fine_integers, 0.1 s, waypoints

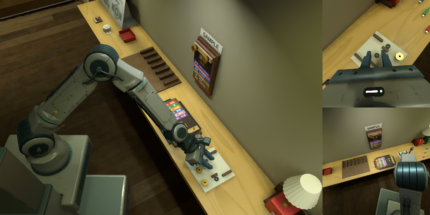R 45 -645 42, -18 -65 -74, -96 27 0, 30. Base. Camera -407 -466 984, 61 2 -79, 1 -100 -1
4527,-64527,4225,15121,-19855,5814,2983,0,0,0

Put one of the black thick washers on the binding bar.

4400,-65031,2865,15131,-19843,5812,2983,1,0,1
